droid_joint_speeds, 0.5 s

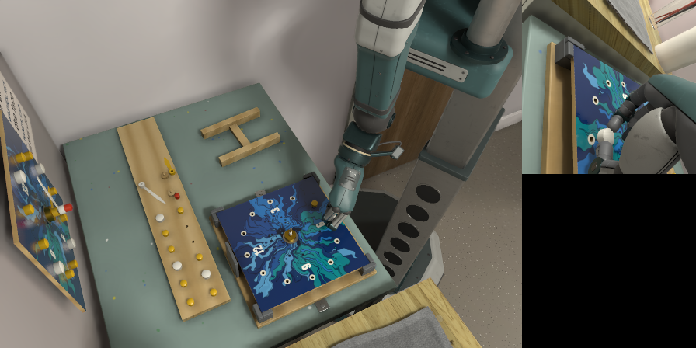R joints -92 66 130 -58 -23, 46 394 54, 23 13 -96, -35 94 4, 6, tips 17 32 106, 18 62 107, 6 44 68. Torso joints 868. Base. Camera -119 861 840, 35 -48 -80, -81 -59 -1

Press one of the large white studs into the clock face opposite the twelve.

[0.00, 0.07, -0.05, -0.02, 0.00, 0.97, 0.000, 0.000, 0.000, 0.000, 0.000, 0.000, 0.000, 0.000, 0.000, 0.000, 0.000, 0.000, 0.000]
